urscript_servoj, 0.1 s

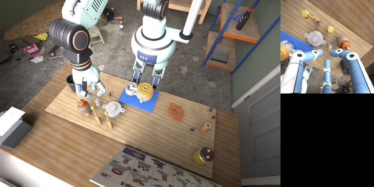R joints 8 29 84 3 59 80, 538 -73 970, 1 2 -100, 1 -100 -2, 23, tips 0 -22 145, 15 9 143, -15 9 143. Torso joints 251. Base. Camera 782 206 1438, -54 -17 -82, -36 93 4
servoj([0.1407, 0.5004, 1.4597, 0.0443, 1.0230, 1.3995])
rq_move(214)
set_thumb([0.000, -0.022, 0.145])
set_index([0.015, 0.009, 0.143])
set_middle([-0.015, 0.009, 0.143])
set_torso([0.251])
set_base([0.000, 0.000, 0.0000])

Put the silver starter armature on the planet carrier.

servoj([0.1714, 0.5495, 1.3691, 0.0467, 1.0622, 1.3700])
rq_move(189)
set_thumb([0.000, -0.027, 0.146])
set_index([0.023, 0.013, 0.146])
set_middle([-0.023, 0.013, 0.147])
